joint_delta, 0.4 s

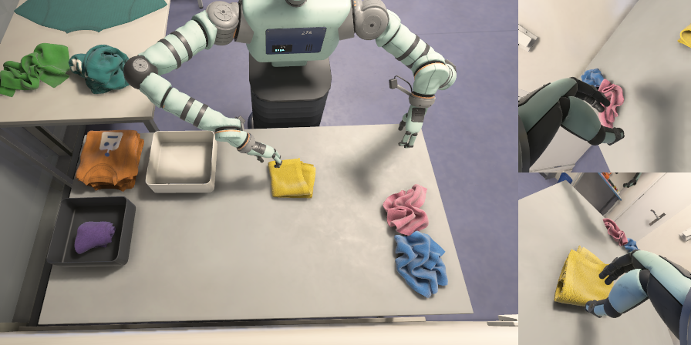R joints 91 70 -94 119 98 -24 -2, 464 -93 848, 4 15 -99, 32 93 16, 39, tips 12 13 104, 18 65 105, 3 65 105. L joints 34 60 8 130 113 -135 86, 446 310 961, -9 0 -100, -99 9 9, 39, tips 13 -14 104, 18 -65 105, 3 -65 105. Torso joints 177. Base. Camera 948 -107 1797, -42 -2 -91, 2 100 -3

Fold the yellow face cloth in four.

R541504510595244376960501t500500500i500500500m500500500 L500499500500499500500499t500500500i500499500m500500500 B500500500
